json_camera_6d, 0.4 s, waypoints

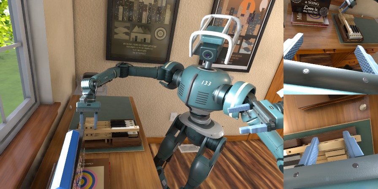R -260 157 834, 0 100 -3, -97 -1 -24, 51. L 337 88 600, -94 22 25, 13 -46 88, 110. Base. Camera 631, 11 -92 -39
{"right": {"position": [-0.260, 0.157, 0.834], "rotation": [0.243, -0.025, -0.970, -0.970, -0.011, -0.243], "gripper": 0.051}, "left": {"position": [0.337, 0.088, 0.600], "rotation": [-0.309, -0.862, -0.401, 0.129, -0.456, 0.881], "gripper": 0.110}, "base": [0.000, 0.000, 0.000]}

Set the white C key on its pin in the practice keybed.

{"right": {"position": [-0.262, 0.174, 0.844], "rotation": [0.245, -0.025, -0.969, -0.969, -0.008, -0.245], "gripper": 0.040}, "left": {"position": [0.337, 0.088, 0.600], "rotation": [-0.309, -0.862, -0.401, 0.129, -0.456, 0.881], "gripper": 0.110}, "base": [0.000, 0.000, 0.000]}
